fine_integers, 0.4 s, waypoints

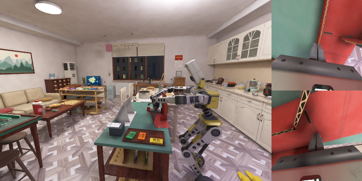R 483 -105 797, -34 -7 -94, 19 -98 0, 3. L 511 187 837, 14 -7 -99, -98 -17 -12, 2. Base. Camera 415 1352 1353, 24 -95 -18, -97 -24 -1
48328,-10473,79744,30427,2912,-5406,263,51083,18710,83665,-23693,20002,-2347,204,0,0,0

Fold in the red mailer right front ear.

48179,-10129,78145,30656,2225,-5390,0,52673,18821,83174,-23512,20415,-2314,0,1,-1,-1
